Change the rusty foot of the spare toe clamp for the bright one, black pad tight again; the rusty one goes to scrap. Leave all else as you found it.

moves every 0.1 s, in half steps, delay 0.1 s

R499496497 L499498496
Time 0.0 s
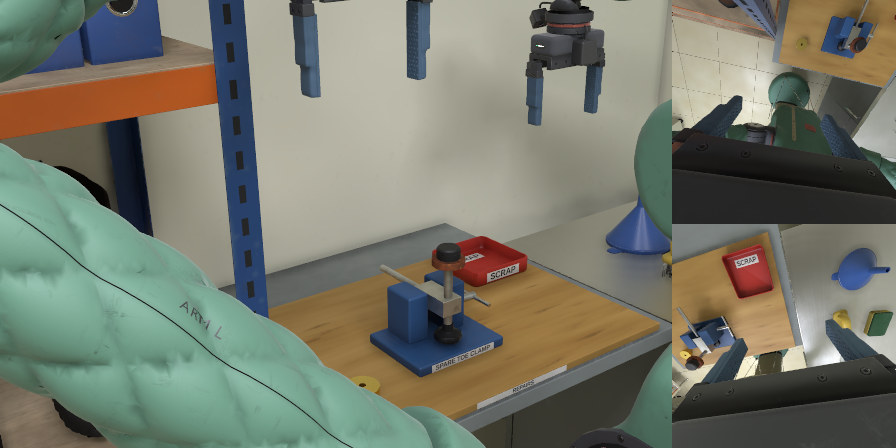C522 R585582563500600500585500552110e699528508 L505541446500600500585500552110e434523348

B499503500
B496512500
R498496493 L498498495 B492525500
B489536499
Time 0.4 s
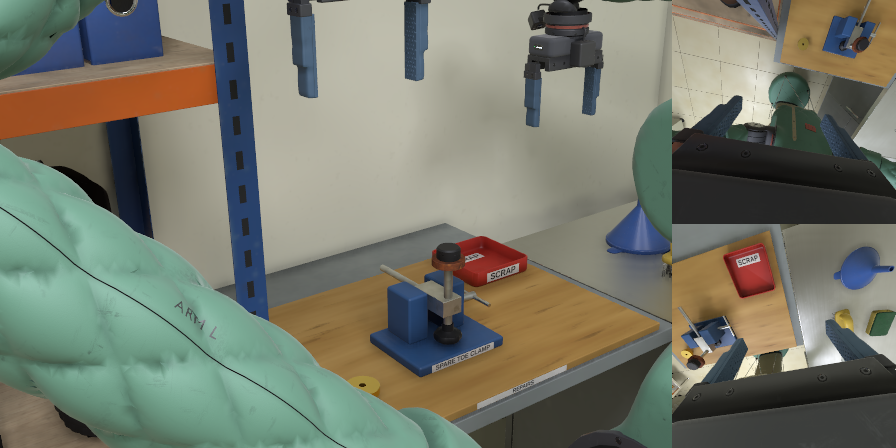C522 R584582562500600499585501552110e698528506 L504541444500600499585501552110e433523346

B486546499
B483553500
B482558500
B481560499
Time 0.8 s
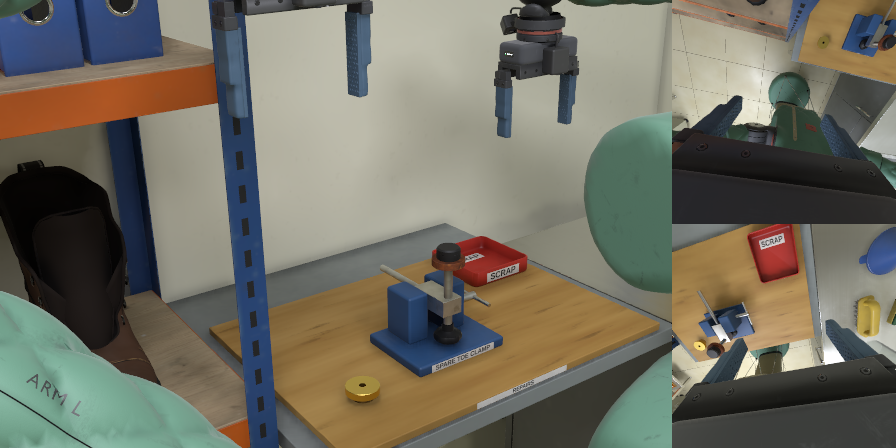C522 R568581544500600500585500552110e685527491 L488541426500600500585500552110e419524331

B482559499
B483555500
B485549500
B487541500
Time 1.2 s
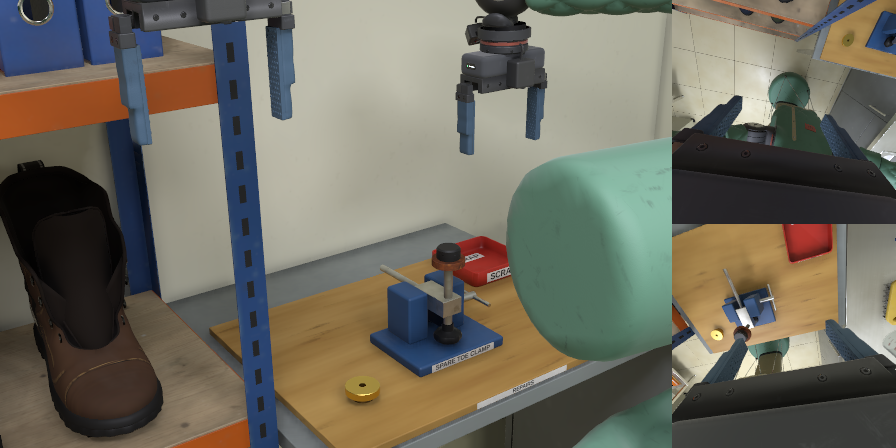C522 R552581525500600500586500552110e668528472 L472541408500600500585500552110e403523313

B491530500
B495516500
hold
R509502505
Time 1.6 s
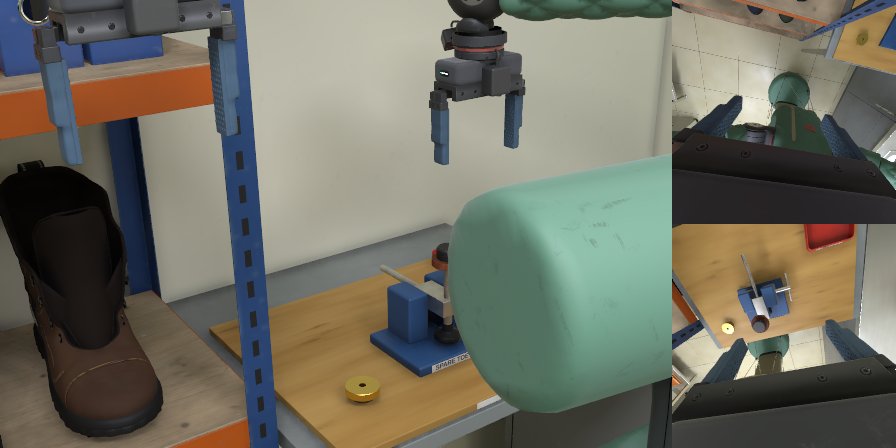C522 R544581516500600500586500552110e659528462 L464541399500600500586500552110e394523304

hold
hold
hold
hold
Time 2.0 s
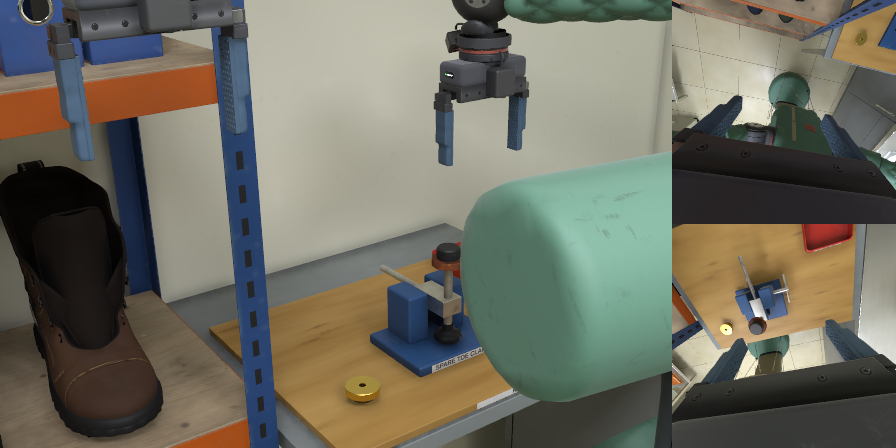C522 R546582518500600500586500552110e659528462 L466541400500600500585500552110e394523303

hold
hold
R499500496500518500460
R495500490500542500460
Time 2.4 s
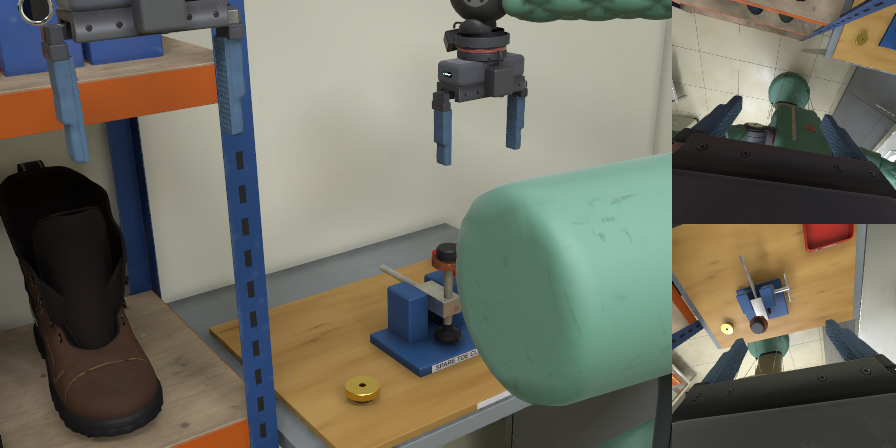C522 R545582517500600500586500551110e659528462 L465541400500600500586500552110e394523303

R491498484500566500460
R486500480500584500460e477474488
R481506474500590500467e476480496
R478512473500594500500e478488503
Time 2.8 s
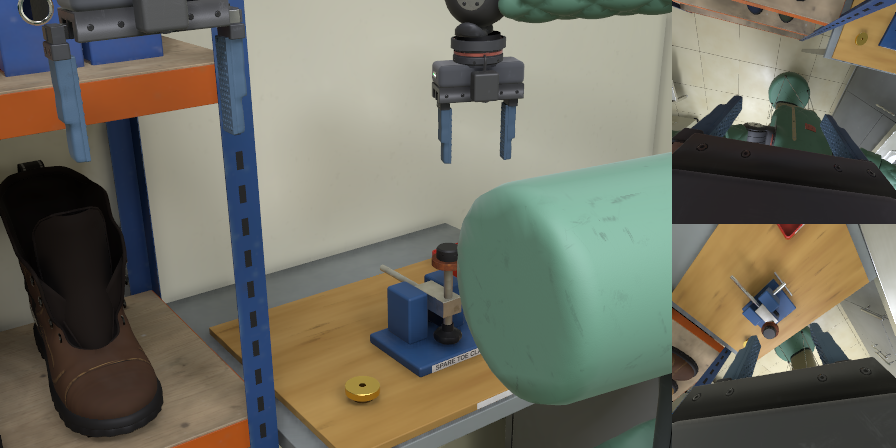C522 R543583514500600500600500502068e657522458 L465541400500600500586500552110e394523303

R476516471500592500500e476486502
R477522469500588500500e470478494
R478526467500590500500e475486500
R478532467500592500500e486510523
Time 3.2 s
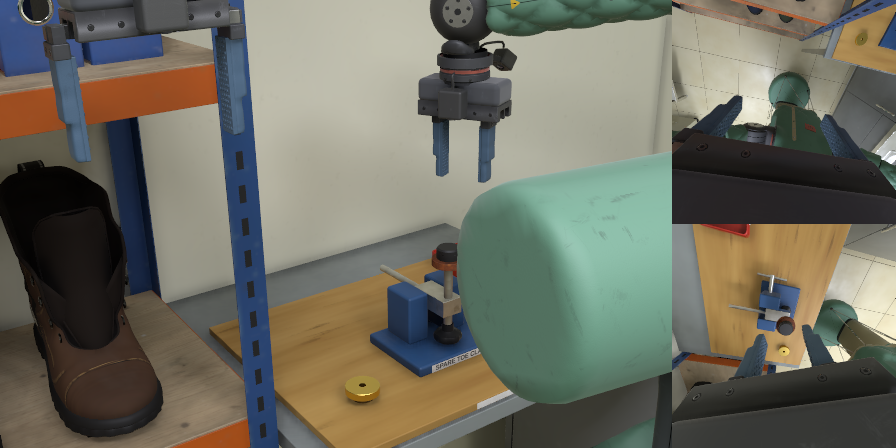C522 R538587509500600500579500439050e653518456 L465541400500600500586500552110e394523303

R481538474500592500500e493528540
R486542480500592500500e490522535
R492542487500592500500e496532537
R495536490500594500500e493522527
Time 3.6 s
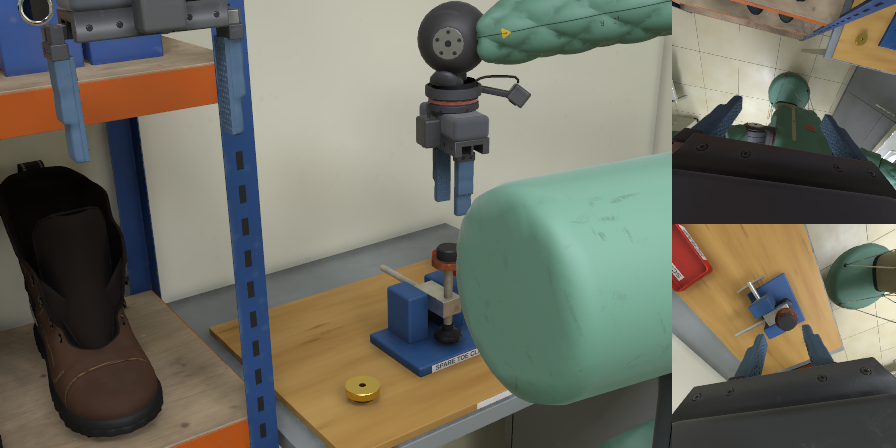C522 R534596504500600500523500403050e652521460 L465541400500600500586500552110e394523303

R498530493500594500500e493514521
R498520493502590501500e489502513
R499516496502574501500e493514519
R501510498500558500500e493514519
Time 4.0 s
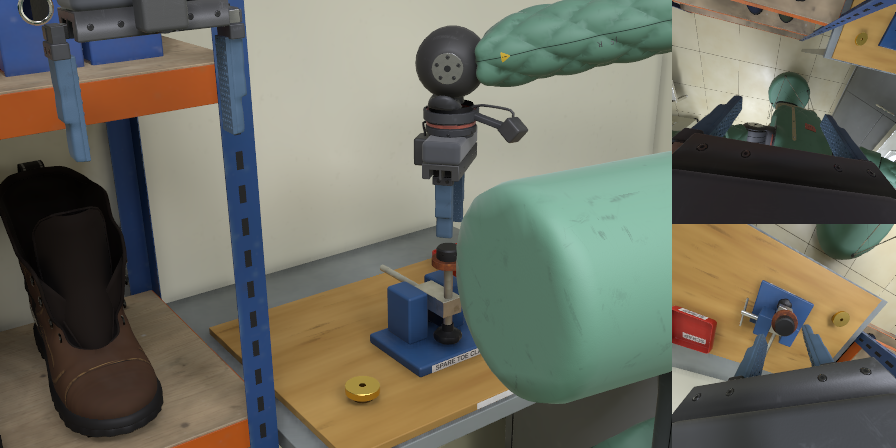C522 R533602503500600500458500409050e652525464 L465541400500600500586500552110e394523303

R500504500500532500500e494508513
R500498500500512500500
R501496496
hold
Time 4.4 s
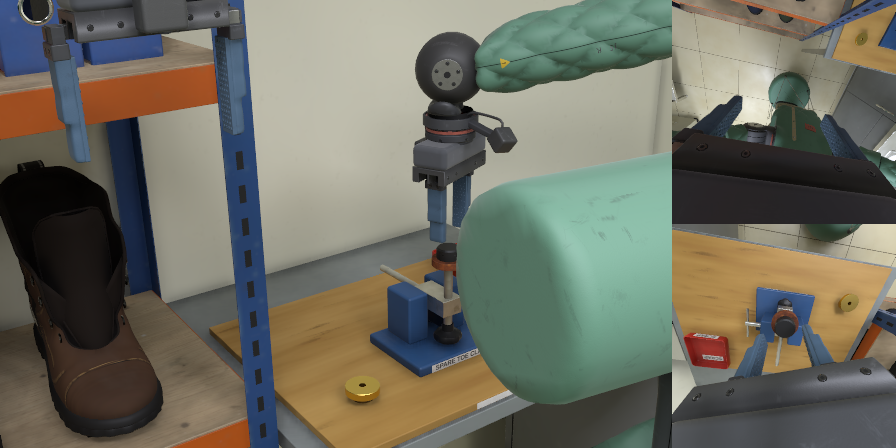C522 R533604503500600500441500420050e652526465 L465541400500600500586500552110e394523303

hold
hold
R499496497
R499494496
hold
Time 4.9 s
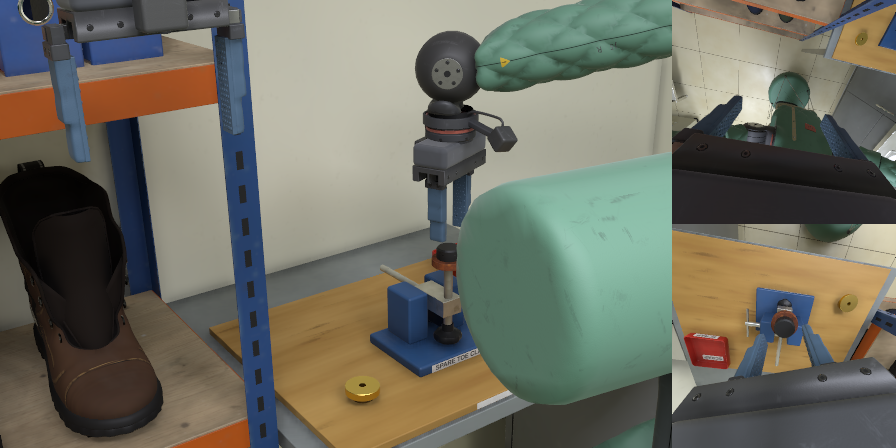C522 R533603503500600500441500419050e652526465 L465541400500600500586500552110e394523303

hold
hold
R501506498500510500500
R499514497500520500500
R499526497500524500500
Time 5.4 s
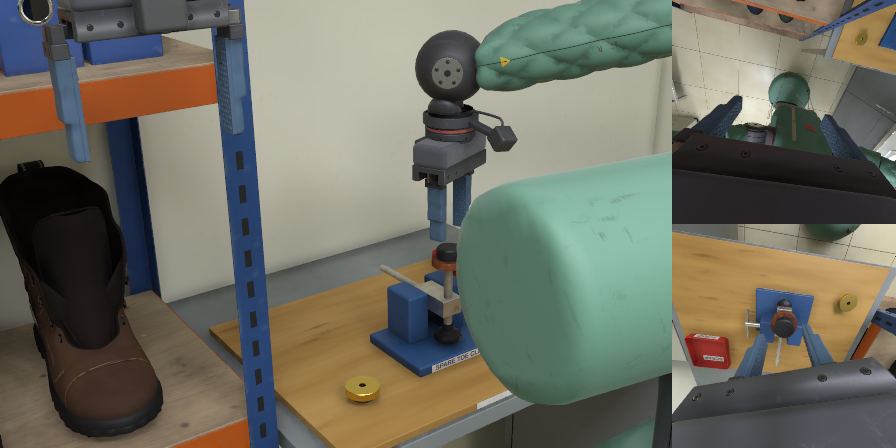C522 R533604502500600500438500421050e652526465 L465541400500600500586500552110e394523303

R499534497500526500500
R501528498500526500500e491514520
R501516498502524501500e501528528
R503508499502514501500e500524523
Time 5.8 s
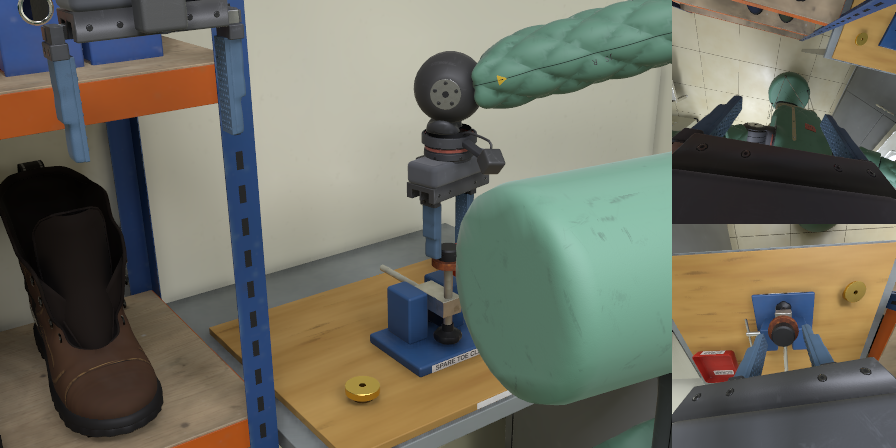C522 R533610502500600500425500434050e651525465 L465541400500600500586500552110e394523303

hold
R501496496500500500500
R499496496500500500460
R499496497500500500460 L499498496
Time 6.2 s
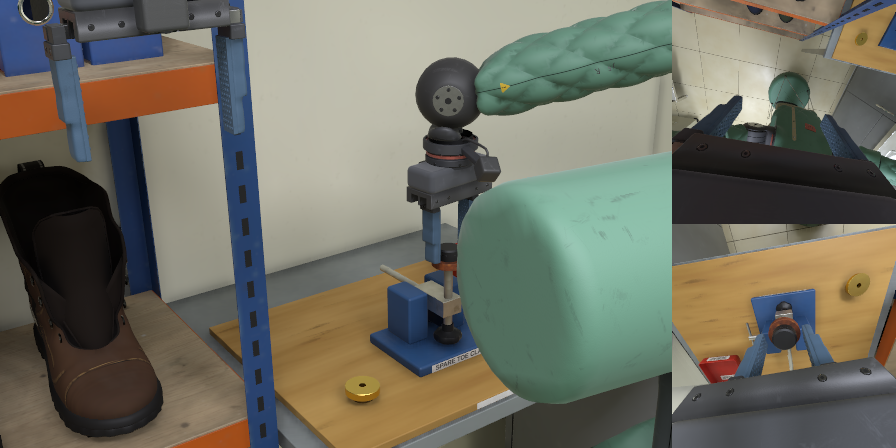C522 R533611502500600500421500439050e652528467 L465541400500600500586500552110e394523303

R501498498500500500460
R501498498500500500467
hold
hold
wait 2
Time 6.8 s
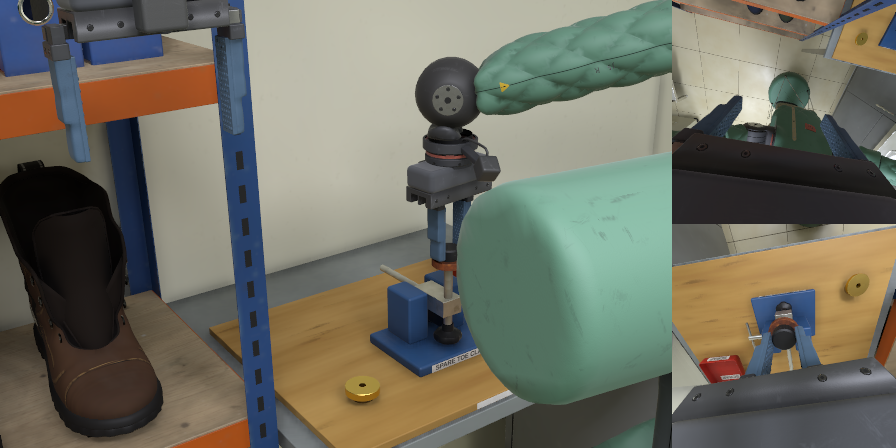C522 R533611502500600500421500439031e652528467 L465541400500600500586500552110e394523303

R499498497500456500500
R499498497500412500500
R499498497500394500500e510552539
R499498497499390502500
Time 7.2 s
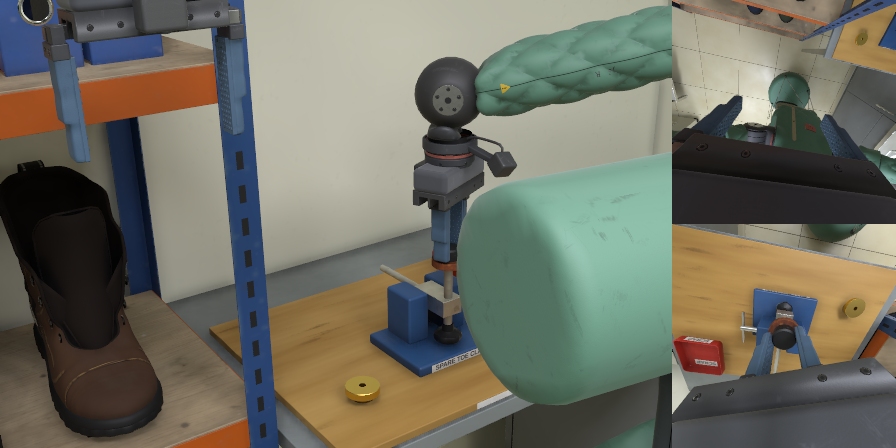C522 R533611503500600500452500413031e653532470 L465541400500600500586500552110e394523303

R499498497499392502500
R499498497499390502500e503546535
R499498496500392500500
R499498496500392500500
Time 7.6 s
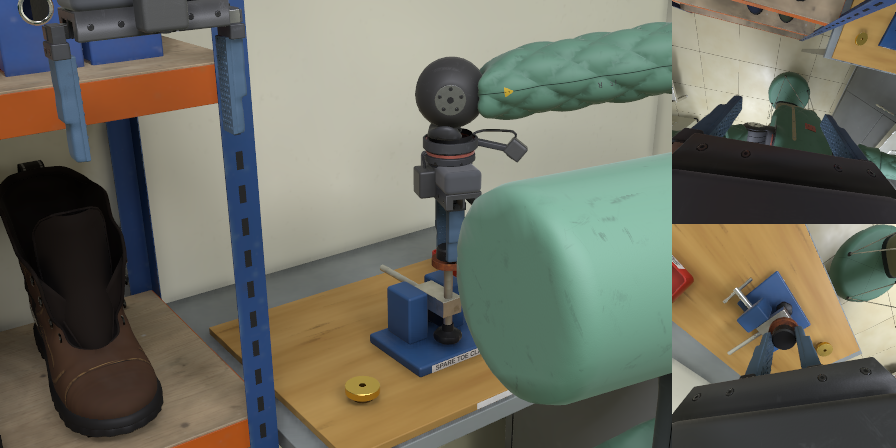C522 R533611503500600500529500404031e656542476 L465541400500600500586500552110e394523303

R499498496498392499500e498540529
R499498496498390499500
R499498496498390499500
R499498496498390499500e496534524
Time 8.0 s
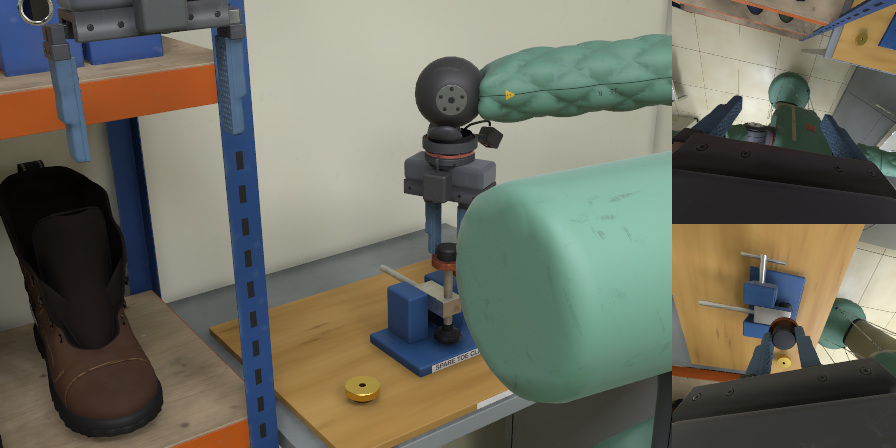C522 R533611503500600501589500454031e658549481 L465541400500600500586500552110e394523303

R500498494498392499500
R500498494498390499500e495532521
R500498494498392499500
R502498494500392500500e491530520
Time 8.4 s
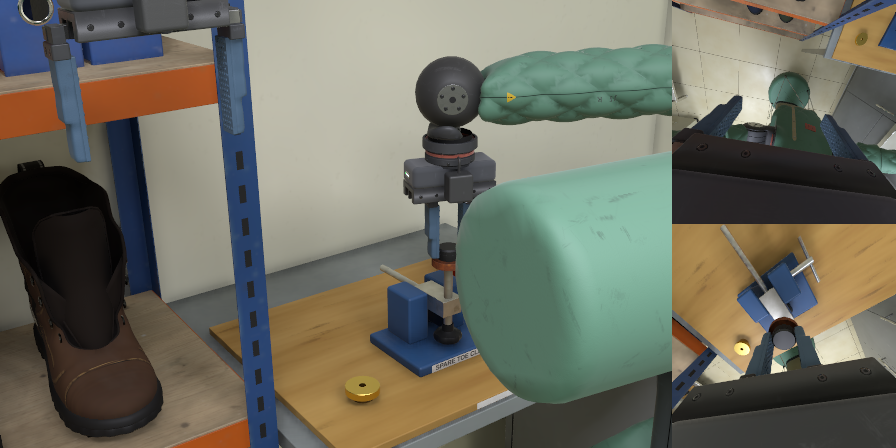C522 R533611503500600500595500531031e658555484 L465541400500600500586500552110e394523303

R502498494500390500500
R502498494501400498500e492524518
R502498494501436498500
hold
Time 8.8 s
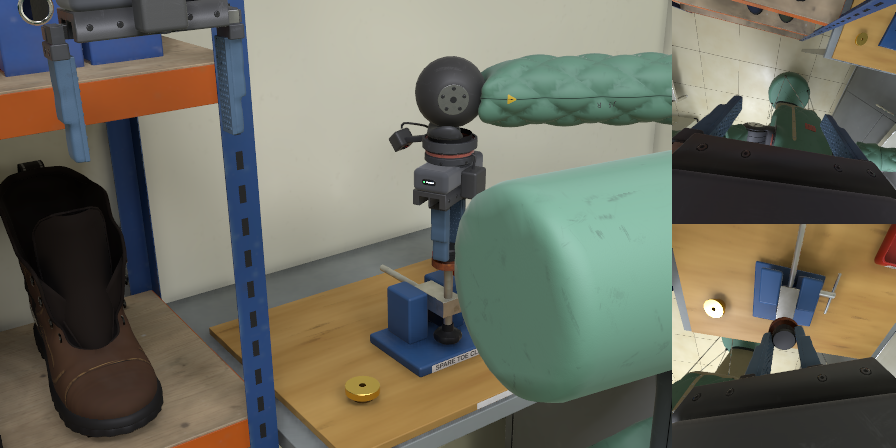C522 R533611503500600500550500587031e659561487 L465541400500600500585500552110e394523303

hold
hold
R501496498500500500500
hold
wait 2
